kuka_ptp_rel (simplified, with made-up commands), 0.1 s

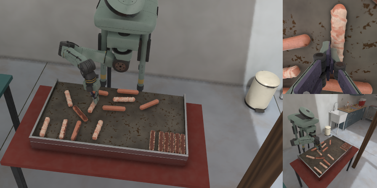R joints 91 98 -65 127 118 -97 52, 541 -113 45, 3 17 -98, -17 -97 -17, 0. Torso joints 569. Base. Camera 1789 153 1284, -74 0 -68, -8 99 9

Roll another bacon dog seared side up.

PTP_REL {A1 1.02, A2 -0.55, A3 0.08, A4 -0.44, A5 -0.27, A6 -0.75, A7 -1.42}
GRIP(0.3)
